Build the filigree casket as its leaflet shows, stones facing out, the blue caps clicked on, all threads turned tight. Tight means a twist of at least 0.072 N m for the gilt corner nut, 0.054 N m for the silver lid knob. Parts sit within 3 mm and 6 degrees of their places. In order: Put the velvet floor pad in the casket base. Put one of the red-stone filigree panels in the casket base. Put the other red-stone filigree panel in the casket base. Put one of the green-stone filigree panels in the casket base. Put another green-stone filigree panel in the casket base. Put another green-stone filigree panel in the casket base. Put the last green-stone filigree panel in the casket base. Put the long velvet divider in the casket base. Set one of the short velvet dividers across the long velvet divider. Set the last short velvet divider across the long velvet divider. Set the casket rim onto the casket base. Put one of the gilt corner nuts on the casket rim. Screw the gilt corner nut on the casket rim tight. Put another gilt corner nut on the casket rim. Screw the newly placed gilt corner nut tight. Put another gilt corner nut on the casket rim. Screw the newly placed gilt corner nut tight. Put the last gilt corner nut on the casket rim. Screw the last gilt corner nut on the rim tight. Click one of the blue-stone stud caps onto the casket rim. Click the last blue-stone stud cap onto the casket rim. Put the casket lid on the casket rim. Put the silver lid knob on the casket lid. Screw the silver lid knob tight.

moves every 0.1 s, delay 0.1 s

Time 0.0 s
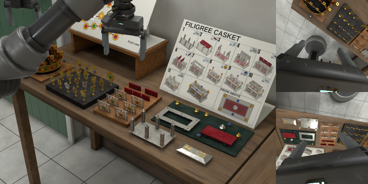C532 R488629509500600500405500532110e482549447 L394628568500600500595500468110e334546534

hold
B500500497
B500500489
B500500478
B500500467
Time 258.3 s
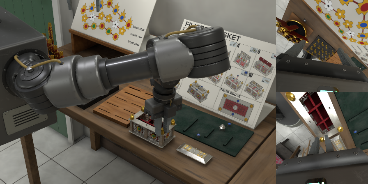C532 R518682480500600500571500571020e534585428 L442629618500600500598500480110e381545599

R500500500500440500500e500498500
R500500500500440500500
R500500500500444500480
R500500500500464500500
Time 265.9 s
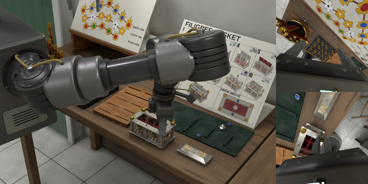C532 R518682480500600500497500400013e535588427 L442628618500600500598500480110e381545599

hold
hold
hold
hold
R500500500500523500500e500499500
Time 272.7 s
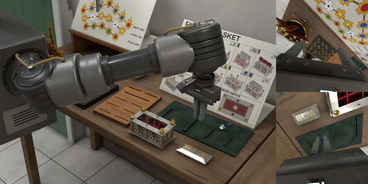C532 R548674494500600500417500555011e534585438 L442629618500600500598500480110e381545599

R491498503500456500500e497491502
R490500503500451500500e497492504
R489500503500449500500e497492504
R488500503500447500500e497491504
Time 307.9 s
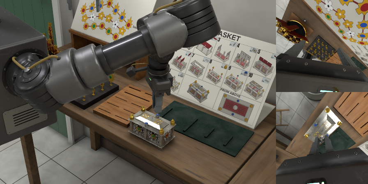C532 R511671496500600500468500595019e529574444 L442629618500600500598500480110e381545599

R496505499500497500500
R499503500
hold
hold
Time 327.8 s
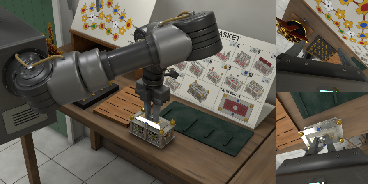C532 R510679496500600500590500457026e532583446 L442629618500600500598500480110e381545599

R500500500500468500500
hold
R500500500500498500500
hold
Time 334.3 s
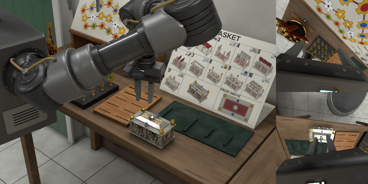C532 R504656487500600500406500535028e527568433 L442629618500600500598500480110e381545600

done
